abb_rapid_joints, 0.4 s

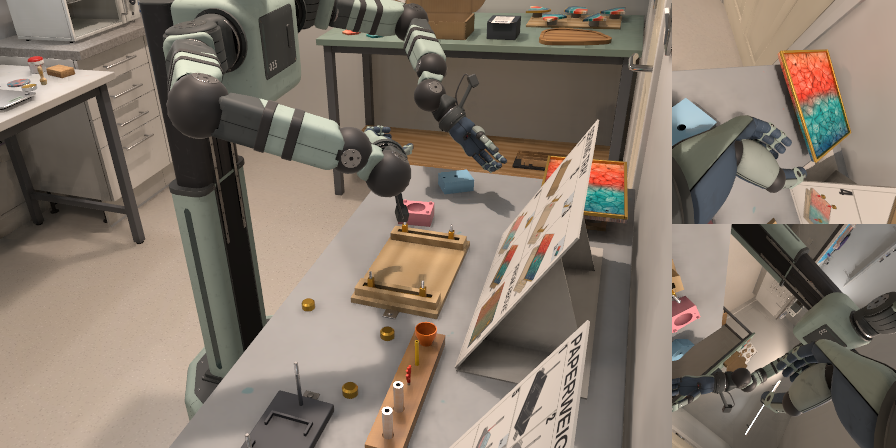R joints 93 61 67 90 17 -82 148, 439 -169 244, 26 95 -14, -96 27 1, 34, tips 13 16 104, 17 63 106, 3 62 105, -10 63 102. L joints 70 43 86 108 25 49 61, 577 88 127, 74 -65 -17, -26 -51 82, 32, tips 13 -17 104, 18 -62 105, 3 -62 105, -11 -62 102. Torso joints 778. Base. Camera 778 -1192 700, -36 79 -49, 92 38 -7
T_ROB_R: MoveAbsJ [92.5,61.1,66.8,89.6,16.8,-81.7,147.7], vmax, fine, tool0;
T_ROB_R: g_MoveTo 33.7;
T_ROB_R: Set_thumb [12.8,16.4,104.4];
T_ROB_R: Set_index [17.3,62.9,105.6];
T_ROB_R: Set_middle [3.2,62.5,105.3];
T_ROB_R: Set_ring [-10.1,63.3,102.0];
T_ROB_L: MoveAbsJ [70.4,42.8,85.6,108.0,24.8,48.9,61.3], vmax, fine, tool0;
T_ROB_L: g_MoveTo 32.1;
T_ROB_L: Set_thumb [12.6,-17.2,104.1];
T_ROB_L: Set_index [17.6,-61.9,104.9];
T_ROB_L: Set_middle [3.0,-61.8,104.9];
T_ROB_L: Set_ring [-10.7,-61.8,102.3];
Set_torso [778.0];
Set_base [0.0,0.0,0.0];

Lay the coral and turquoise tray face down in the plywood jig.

T_ROB_R: g_MoveTo 34.1;
T_ROB_R: Set_thumb [12.9,16.1,104.5];
T_ROB_R: Set_index [17.3,63.0,105.6];
T_ROB_R: Set_middle [3.2,63.1,105.2];
T_ROB_R: Set_ring [-10.1,63.4,102.0];
T_ROB_L: MoveAbsJ [62.7,38.4,97.9,101.1,35.7,53.6,89.6], vmax, fine, tool0;
T_ROB_L: g_MoveTo 31.8;
T_ROB_L: Set_thumb [12.6,-17.3,104.1];
T_ROB_L: Set_index [17.5,-62.0,104.9];
T_ROB_L: Set_middle [3.0,-61.9,104.9];
T_ROB_L: Set_ring [-10.9,-61.3,102.3];
Set_base [-0.1,-0.1,0.0];
